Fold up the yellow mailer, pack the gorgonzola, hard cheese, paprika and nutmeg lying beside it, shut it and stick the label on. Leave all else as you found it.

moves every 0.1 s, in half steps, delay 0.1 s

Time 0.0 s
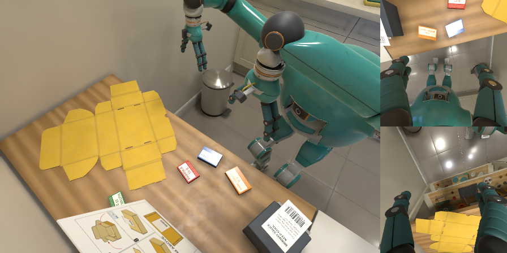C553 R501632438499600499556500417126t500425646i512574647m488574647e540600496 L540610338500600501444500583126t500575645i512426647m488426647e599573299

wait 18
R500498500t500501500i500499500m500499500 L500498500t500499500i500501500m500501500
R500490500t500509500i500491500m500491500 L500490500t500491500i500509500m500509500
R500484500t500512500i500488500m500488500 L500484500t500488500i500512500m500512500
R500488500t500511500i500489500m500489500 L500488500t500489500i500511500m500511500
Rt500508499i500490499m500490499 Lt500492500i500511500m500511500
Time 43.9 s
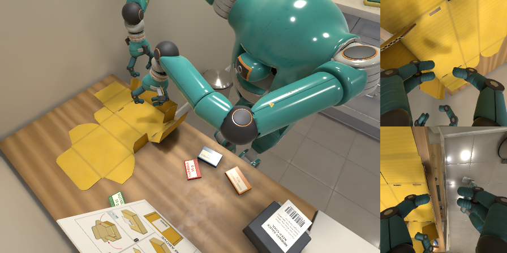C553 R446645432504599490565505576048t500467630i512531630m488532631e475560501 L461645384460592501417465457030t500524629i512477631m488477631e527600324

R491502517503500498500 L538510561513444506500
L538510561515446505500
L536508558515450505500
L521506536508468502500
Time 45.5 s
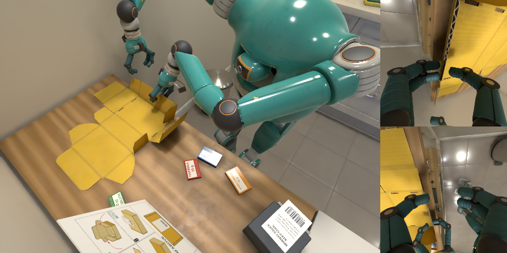C553 R445645434504600492565504576048t500467630i512532630m488532631e475560501 L465657398455589488448464422013t500517629i512487631m488487631e526609339

Lt500496500i500505500m500506500
Lt500496500i500505500m500506500
Lt500496500i500505500m500506499
Lt500496500i500504500m500504499
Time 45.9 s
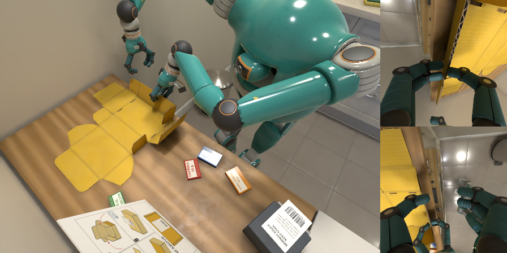C553 R445645434504600492565504576048t500467630i512532630m488532631e475560501 L465657398455589488448464422003t500512630i512493631m488493632e526609339

Lt500498498i500502499m500503498
Lt500492493i500506495m500508494
Lt500486489i500510492m500513491
L499500498502500499500t500485489i500511492m500514490
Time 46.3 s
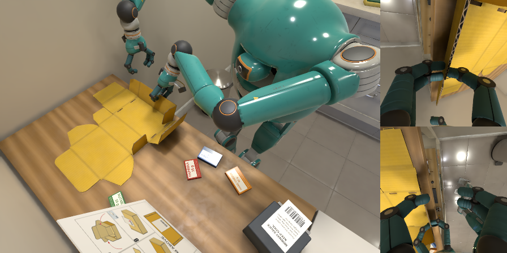C553 R445645434504600492565504576048t500467630i512532630m488532631e475560501 L465657398455589489448464422000t500511628i512496629m488494631e526609339

L495500496515504489500t500484490i500512493m500515491
L493500492530510476500
L492502491536514470500
L491506489536514470500
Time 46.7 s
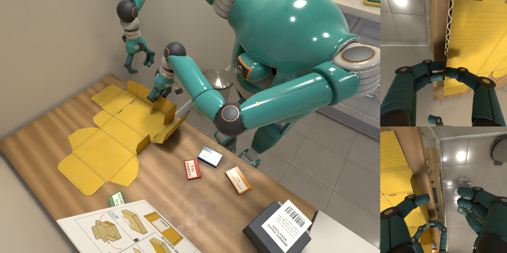C553 R445645434504600492565504576048t500467630i512532630m488532631e475560501 L464656397469595507440486422000t500510628i512495630m488495631e527611334

R498500501 L489510488534514471500
L489512488532512475500
L493514492519508485500
hold
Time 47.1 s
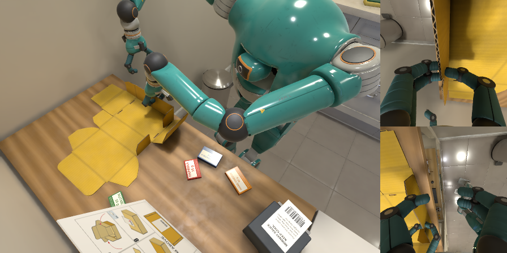C553 R445645434504600492565504576048t500467630i512532630m488532631e475560501 L463656395485595528434511426000t500510628i512494630m488495631e528612333

Lt500485491i500515491
L499514503502502499500
hold
R495506499
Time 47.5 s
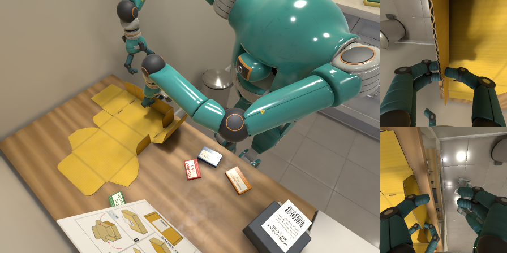C553 R445645434504600492565503576048t500467630i512532630m488532631e475560501 L463656395486595529433513426000t500510628i512494630m488495631e528612332

R479528487500494500500
R464552474500488500500e462496446
R466552473e464502449
R474534475e475502461
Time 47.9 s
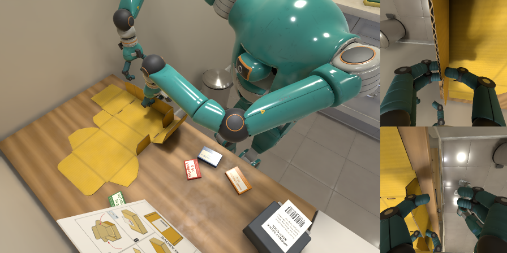C553 R439653430505600492561503579048t500467630i512532630m488532631e468561493 L463656395486595529434513426000t500510628i512494630m488495631e528612332

R474518471500500500500e476502458
R467504459
R469498451t500499499
R480498449
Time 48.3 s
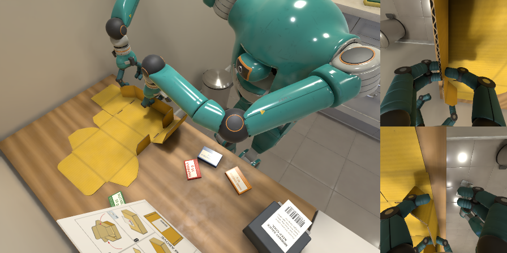C553 R434655423505600492561503579047t500468630i512532630m488532631e464561486 L462656394486595529434513426000t500510628i512494630m488495631e528612332

R496498445
R510498446t500503500i500496500m500496500
R524498454t500504500i500495500m500495500
R533500461t500505500m500495500
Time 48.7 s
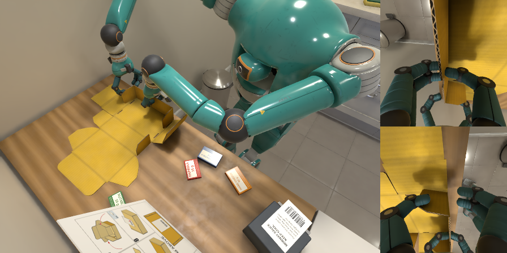C553 R435655411505600492561503579044t500469629i512530630m488530631e460561476 L462656394486595529434513426000t500510628i512494630m488495631e528612332

R533502465t500506500i500495500m500495500
R530504469i500495500m500495500
R524502482i500495500m500495500
R518500492t500498500i500500501m500499500
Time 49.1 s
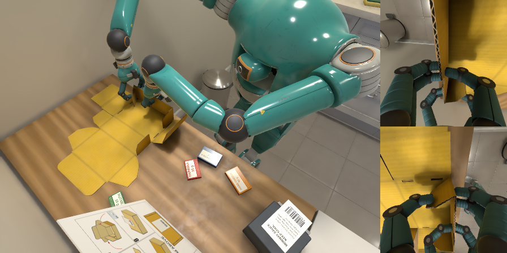C553 R442655404505600492561503579033t500475629i512524631m488524631e459561471 L462656394486595529434513426000t500510628i512494630m488495631e528612332

R514500497t500504498i500496498m500495498
R512502497t500511494i500491495m500491495
R510502501i500490495m500490495
R505500504t500507498i500493498m500492498
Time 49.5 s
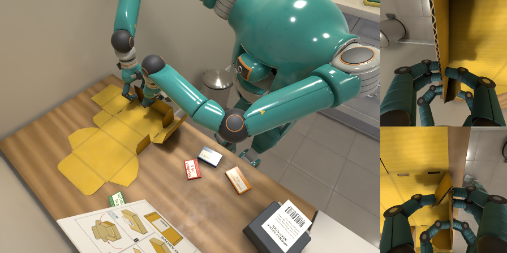C553 R445655403505600492561503579022t500480626i512519628m488520628e459560471 L463656395486595529434513426000t500510628i512494630m488495631e528612332

R500500504t500504500i500494499m500493499
R500500504m500495499
R502500503t500506499i500493499m500492498 Lt500486492i500515490m500514490
R502500503t500507499i500493499m500492498
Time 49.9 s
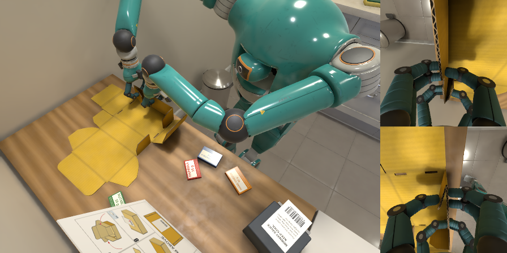C553 R446655404505600492561504579012t500485626i512514627m488514628e459560472 L462656394486595529434513426000t500510628i512494630m488495631e528612332

Rt500507499i500493499m500492498
Rt500506498i500493498m500493497
Ri500494498m500494497
R497502499i500494497m500493497
Rt500506496i500492496m500492496
Rt500508495i500491495m500490495
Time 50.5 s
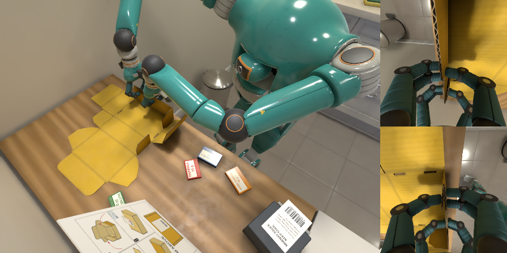C553 R446655405505600492561504579004t500489626i512510628m488511628e460560472 L462656394486595529434513426000t500510628i512494630m488495630e528612332

Rt500506496i500493496m500493496
Rt500502499i500498499m500497499
Rt500499500i500501500m500501500
Rt500498500i500502500m500502500
Rt500496500i500504500m500504500
R498502501t500495500i500504500m500504500
Rt500486502i500514501m500514501
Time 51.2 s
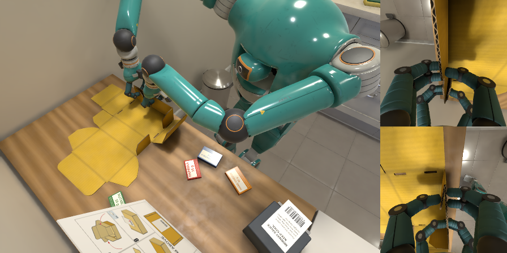C553 R446655404505600492561504579011t500486626i512513628m488514629e460560472 L462656394486595529434513426000t500510628i512494630m488495630e528612332

Rt500481502i500516502m500516502
Rt500479502m500513501
Rt500484501
Rt500489501m500503500
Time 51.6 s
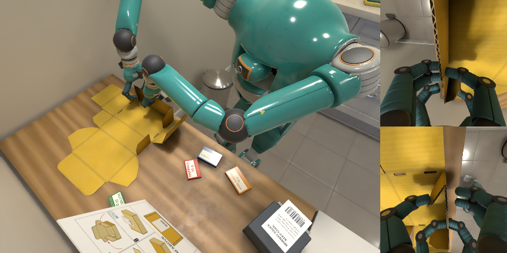C553 R446655405505600492561503579046t500466629i512528630m488529630e460560472 L462656395486595529434513426000t500510628i512494630m488495630e528612332

R498498501t500495501
R498494501t500501501
R498488501t500508500e504486500
R498480501500496500500t500509500i500502500m500501500e505488504
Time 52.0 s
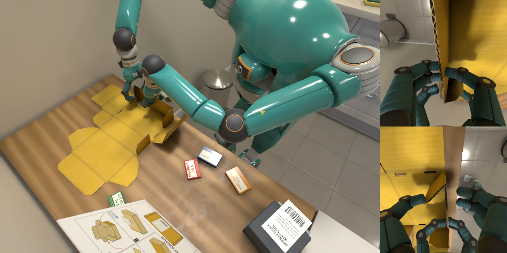C553 R446654405505600492561503579054t500459630i512530630m488530630e460560473 L463656395486595529434513426000t500510628i512494630m488495630e528612332

R495464499495478503500t500508499e508492518
R490454499489460504500t500506500e512490530
R475458489486452503500t500503500
R459472480486450503500t500499500
